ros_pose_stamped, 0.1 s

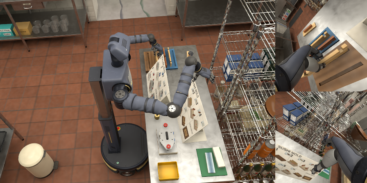R 607 -85 488, 0 0 -100, 100 0 0, 96, tips 15 -12 123, 21 106 124, 4 106 125, -13 107 122, -28 104 102. L 357 569 104, -24 6 -97, -97 -2 24, 7, tips 16 -35 125, 22 -57 124, 3 -57 123, -10 -40 66, -22 -39 60. Base. Camera 196 -1121 1758, -2 61 -79, 100 -4 -5
right_pose: {position: {x: 0.6069, y: -0.0846, z: 0.4880}, orientation: {x: 0.707, y: 0.707, z: 0.000, w: 0.000}}
right_gripper: {position: 0.0960}
right_thumb: {thumb_x: 0.0150, thumb_y: -0.0120, thumb_z: 0.1231}
right_index: {index_x: 0.0211, index_y: 0.1056, index_z: 0.1242}
right_middle: {middle_x: 0.0040, middle_y: 0.1063, middle_z: 0.1253}
right_ring: {ring_x: -0.0125, ring_y: 0.1067, ring_z: 0.1216}
right_little: {little_x: -0.0281, little_y: 0.1044, little_z: 0.1022}
left_pose: {position: {x: 0.3573, y: 0.5689, z: 0.1040}, orientation: {x: 0.707, y: -0.695, z: -0.110, w: 0.063}}
left_gripper: {position: 0.0069}
left_thumb: {thumb_x: 0.0159, thumb_y: -0.0351, thumb_z: 0.1253}
left_index: {index_x: 0.0220, index_y: -0.0575, index_z: 0.1238}
left_middle: {middle_x: 0.0030, middle_y: -0.0565, middle_z: 0.1226}
left_ring: {ring_x: -0.0104, ring_y: -0.0398, ring_z: 0.0660}
left_little: {little_x: -0.0215, little_y: -0.0392, little_z: 0.0599}
base: {forward: 0.0000, left: 0.0000, turn_left: 0.000}

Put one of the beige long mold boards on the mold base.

right_pose: {position: {x: 0.6072, y: -0.0844, z: 0.4879}, orientation: {x: 0.707, y: 0.707, z: 0.000, w: 0.000}}
left_pose: {position: {x: 0.3586, y: 0.5687, z: 0.1008}, orientation: {x: 0.701, y: -0.703, z: -0.101, w: 0.066}}
left_gripper: {position: 0.0000}
left_thumb: {thumb_x: 0.0167, thumb_y: -0.0503, thumb_z: 0.1207}
left_index: {index_x: 0.0209, index_y: -0.0502, index_z: 0.1209}
left_middle: {middle_x: 0.0036, middle_y: -0.0500, middle_z: 0.1194}
left_ring: {ring_x: -0.0104, ring_y: -0.0399, ring_z: 0.0654}
left_little: {little_x: -0.0211, little_y: -0.0385, little_z: 0.0596}
